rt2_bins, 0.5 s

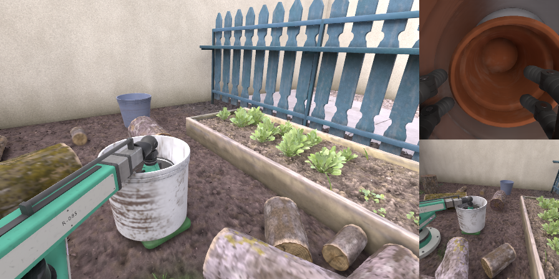R 509 405 201, 0 1 -100, -24 97 1, 82, tips 18 -52 143, 18 46 147, -18 44 147, -18 -50 144. Camera 222 -512 849, 51 77 -38, 84 -55 1

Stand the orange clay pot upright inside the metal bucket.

0 128 128 128 128 128 128 107 128 136 131 128 125 128 128 126 128 128 131 128
